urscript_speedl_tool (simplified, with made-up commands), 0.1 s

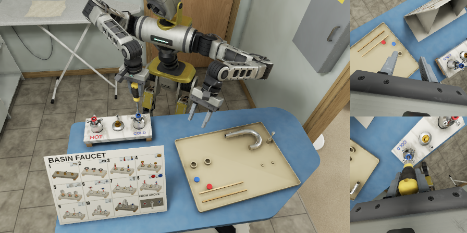R -131 754 768, 0 100 -1, -94 0 34, 32. L 121 744 608, -28 88 -39, -81 0 58, 50. Base. Camera 1040, 4 76 64, 100 -5 0

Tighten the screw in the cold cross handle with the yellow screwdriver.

right: speedl(in_tool([0.000, 0.000, 0.000, 0.01, 0.02, 1.98]), a=5)
right: rq_move(205)
left: speedl(in_tool([0.000, 0.000, 0.000, 0.00, 0.00, 0.00]), a=5)
left: rq_move(138)
set_base([0.000, 0.000, 0.00])
